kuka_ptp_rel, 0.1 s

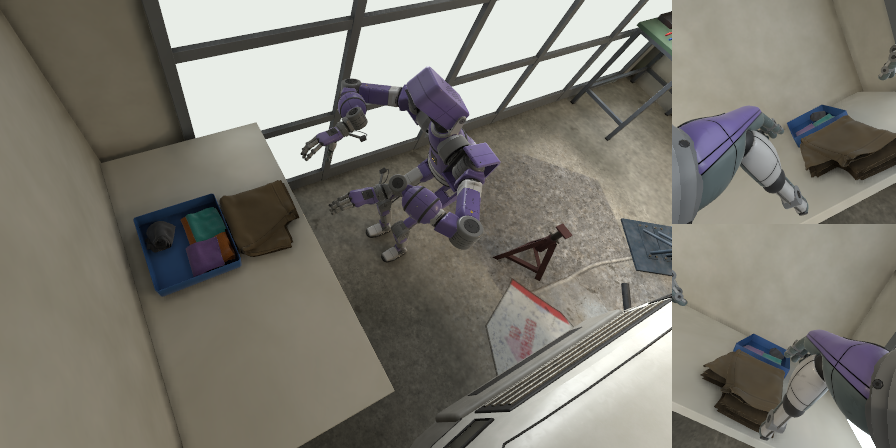R joints 96 47 -55 124 29 -76 67, 588 -112 243, 46 18 -87, 88 0 47, 96, tips 15 -12 123, 21 105 124, 4 107 125, -13 107 122. L joints 131 55 -97 125 32 -62 89, 586 125 242, 46 -18 -87, -88 0 -47, 96, tips 15 12 123, 21 -104 125, 4 -107 126, -13 -107 122. Torso joints 371. Base. Camera 1087 702 1469, -32 -37 -87, -90 42 15

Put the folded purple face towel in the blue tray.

END
